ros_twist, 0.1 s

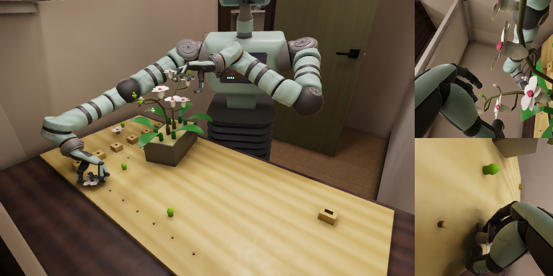R 627 -413 16, 53 12 -84, -24 97 -1, 15, tips 14 19 91, 15 56 91, 5 37 63. L 383 -170 257, 63 -33 -70, -16 82 -54, 39, tips 13 -4 96, 13 -75 97, 5 -36 62. Base. Camera 1087 38 474, -85 -17 -49, -18 98 -3

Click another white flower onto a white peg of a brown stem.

right_twist: {linear: {x: 0.000, y: 0.000, z: 0.000}, angular: {x: 0.00, y: 0.00, z: 0.00}}
right_gripper: {position: 0.010}
right_thumb: {thumb_x: 0.002, thumb_y: 0.016, thumb_z: 0.000}
right_index: {index_x: 0.003, index_y: -0.013, index_z: 0.000}
right_middle: {middle_x: 0.000, middle_y: 0.000, middle_z: 0.000}
left_twist: {linear: {x: 0.000, y: 0.000, z: 0.000}, angular: {x: 0.00, y: 0.00, z: 0.00}}
left_gripper: {position: 0.039}
left_thumb: {thumb_x: 0.000, thumb_y: 0.000, thumb_z: 0.000}
left_index: {index_x: 0.000, index_y: 0.000, index_z: 0.000}
left_middle: {middle_x: 0.000, middle_y: 0.000, middle_z: 0.000}
cmd_vel: {linear: {x: 0.000, y: 0.000}, angular: {z: 0.00}}
